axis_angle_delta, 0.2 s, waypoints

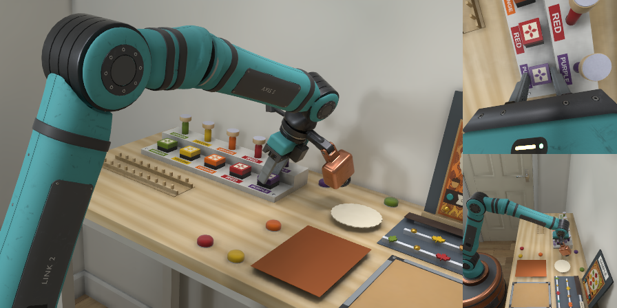R 813 -32 842, 2 40 -91, 100 -5 0, 43. Base. Camera -275 -630 1380, 78 51 -37, 56 -83 5

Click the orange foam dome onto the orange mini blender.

position: -0.3 -0.2 1.6; rotation: 0.94 -0.32 -0.06 0.5
base: 0.0 0.0 0.0
